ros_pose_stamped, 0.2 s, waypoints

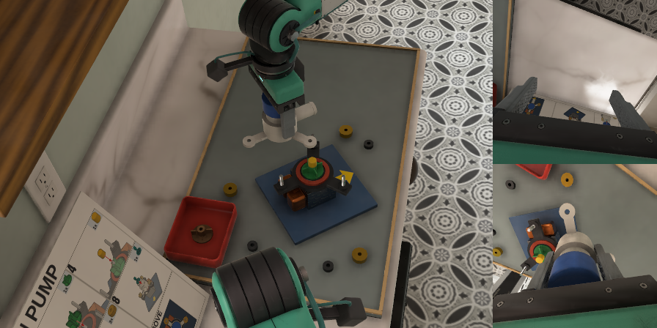R 607 -270 160, 0 0 -100, 52 -85 0, 57. L 574 184 210, 0 0 -100, 0 100 0, 110. Base. Camera 496 464 980, 15 -61 -78, -99 -11 -10
right_pose: {position: {x: 0.6071, y: -0.2702, z: 0.1603}, orientation: {x: -0.963, y: -0.270, z: -0.001, w: 0.001}}
right_gripper: {position: 0.0574}
left_pose: {position: {x: 0.5737, y: 0.1841, z: 0.2098}, orientation: {x: 0.000, y: -1.000, z: 0.000, w: 0.001}}
left_gripper: {position: 0.1100}
base: {forward: 0.0000, left: 0.0000, turn_left: 0.000}

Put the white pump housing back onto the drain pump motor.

right_pose: {position: {x: 0.5729, y: -0.2339, z: 0.1603}, orientation: {x: -0.961, y: -0.275, z: -0.001, w: 0.002}}
right_gripper: {position: 0.0474}
left_pose: {position: {x: 0.5735, y: 0.1839, z: 0.2099}, orientation: {x: 0.000, y: -1.000, z: 0.000, w: 0.001}}
base: {forward: 0.0008, left: 0.0001, turn_left: 0.001}
